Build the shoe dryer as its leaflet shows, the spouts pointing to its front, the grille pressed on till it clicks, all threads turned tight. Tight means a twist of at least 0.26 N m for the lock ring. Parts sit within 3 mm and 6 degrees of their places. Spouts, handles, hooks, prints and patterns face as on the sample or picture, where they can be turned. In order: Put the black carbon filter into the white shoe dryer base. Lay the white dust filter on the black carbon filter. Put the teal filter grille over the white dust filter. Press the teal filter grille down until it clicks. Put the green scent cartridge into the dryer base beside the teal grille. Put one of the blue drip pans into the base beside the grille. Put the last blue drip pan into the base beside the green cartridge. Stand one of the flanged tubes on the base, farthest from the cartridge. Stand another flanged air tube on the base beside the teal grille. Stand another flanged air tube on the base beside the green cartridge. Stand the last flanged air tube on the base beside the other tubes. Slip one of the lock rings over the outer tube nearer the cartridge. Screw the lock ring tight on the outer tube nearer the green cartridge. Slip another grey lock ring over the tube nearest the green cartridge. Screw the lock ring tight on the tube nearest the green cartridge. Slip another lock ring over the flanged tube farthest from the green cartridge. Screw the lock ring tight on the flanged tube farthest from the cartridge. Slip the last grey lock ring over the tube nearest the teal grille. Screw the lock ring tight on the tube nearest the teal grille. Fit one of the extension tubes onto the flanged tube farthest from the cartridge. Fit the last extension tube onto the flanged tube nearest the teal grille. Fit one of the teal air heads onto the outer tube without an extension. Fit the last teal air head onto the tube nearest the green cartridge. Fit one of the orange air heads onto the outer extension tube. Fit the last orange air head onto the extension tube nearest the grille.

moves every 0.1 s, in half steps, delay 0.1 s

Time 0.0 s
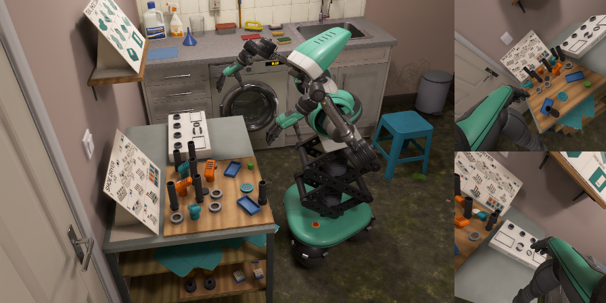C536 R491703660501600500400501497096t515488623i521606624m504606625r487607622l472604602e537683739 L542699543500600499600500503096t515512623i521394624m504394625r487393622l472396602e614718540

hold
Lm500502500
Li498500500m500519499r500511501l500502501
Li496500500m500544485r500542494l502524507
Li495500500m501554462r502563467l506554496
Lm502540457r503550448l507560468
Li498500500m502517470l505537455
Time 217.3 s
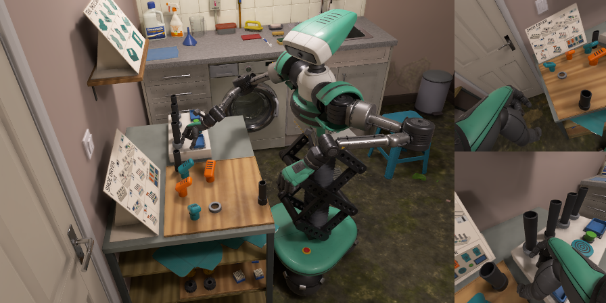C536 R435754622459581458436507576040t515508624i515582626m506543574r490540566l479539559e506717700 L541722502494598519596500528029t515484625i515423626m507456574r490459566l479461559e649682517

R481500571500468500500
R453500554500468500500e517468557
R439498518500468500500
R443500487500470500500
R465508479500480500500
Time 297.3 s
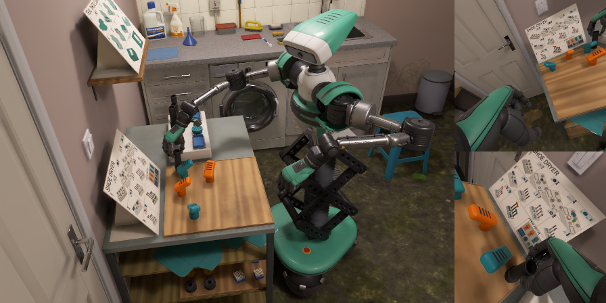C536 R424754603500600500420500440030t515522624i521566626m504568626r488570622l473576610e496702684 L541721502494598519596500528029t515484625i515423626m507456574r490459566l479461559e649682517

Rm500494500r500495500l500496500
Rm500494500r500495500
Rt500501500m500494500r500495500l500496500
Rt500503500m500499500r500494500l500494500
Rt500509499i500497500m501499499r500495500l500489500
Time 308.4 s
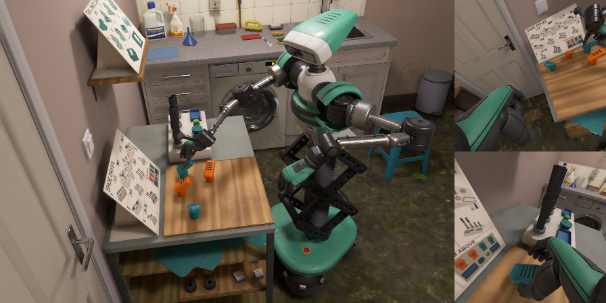C536 R435755590459590490474499596060t515509624i521584625m504584625r488585622l472587610e505703642 L541721502494598519596500528029t515484625i515423626m507456574r490459566l479461559e649682517

L500500500
R498508497498500501500
R494524495497500502500
R492534496t500506500i500495500m500495500r500495500l500496500
R493534498
R499526498t500506500i500495500m500495500r500495500
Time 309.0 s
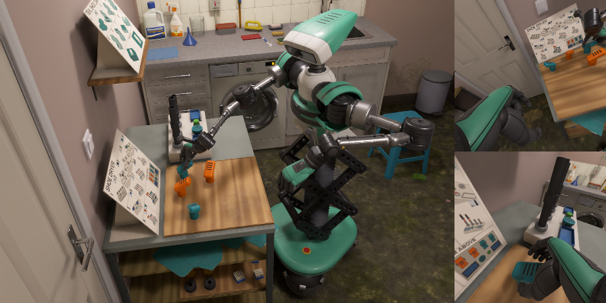C536 R433759589458590488474500596058t515510624i521583625m504583625r488584622l473585610e506705640 L541721502494598519596500528029t515484625i515423626m507456574r490459566l479461559e649682517

Rt500504500i500495500m500495500r500495500l500497499
Rt500504500i500495500m500495500r500495500l500497500
Rt500503500i500495500m500495500r500495500l500496500
Rt500503500i500495500m500495500r500495500l500495500
Rt500499500i500495500m501500500r500494500
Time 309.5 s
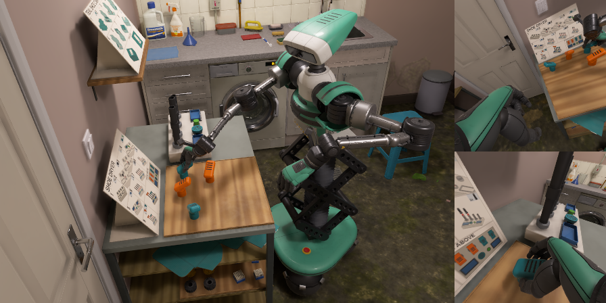C536 R433763589458590488473500596042t515517624i521575625m504575625r488575622l472579609e507706639 L541721502494598519596500528029t515484625i515423626m507456574r490459566l479461559e649682517

Rt500503500i500499500l500494500
Rt500508499i500498499m500500499
Rt501512498i500497499m500498499
Rt501510499
Ri499494499m500496500r500498500l500499500
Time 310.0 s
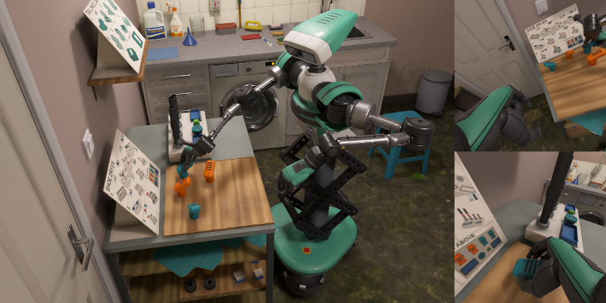C536 R433763589458590488473500596040t515519624i521574625m504575625r488570622l472572609e507706639 L541721502494598519596500528029t515484625i515423626m507456574r490459566l479461559e649682517

R500488500e494490509
R501468502t500509499l500499500e485482516
R508448514499500498500e471480541
R522434533496498498500
R531436559492498496500
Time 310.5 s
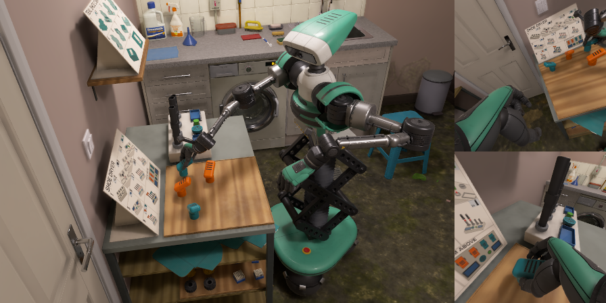C536 R434756591458590488473501596040t516519624i521574625m504574625r488569622l472571609e502702648 L541722502494598519596500528029t515484625i515423626m507456574r490459566l479461559e649682517

R531446586484496495500
R526456603480496493500
R519462610480496493500e488498648
R512464610484498492500e501492633
R504464609487498492500e512490620
